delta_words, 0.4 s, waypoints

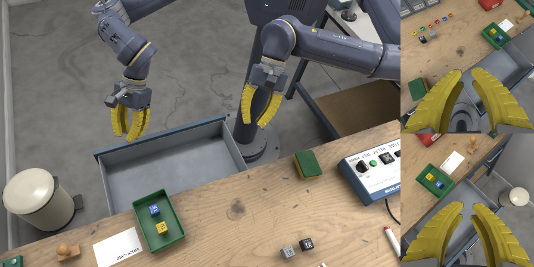R -187 725 454, -19 85 -50, -86 10 50, 19. L 169 677 476, -23 78 -58, -97 -14 19, 19. Camera 1809, 3 84 54, 100 -3 0

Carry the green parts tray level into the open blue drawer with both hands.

R right 67 down 52 near 62 tipaway 4 cw 27 tipleft 4 close 1 L left 18 down 67 near 45 tipaway 2 ccw 11 tipright 7 close 1
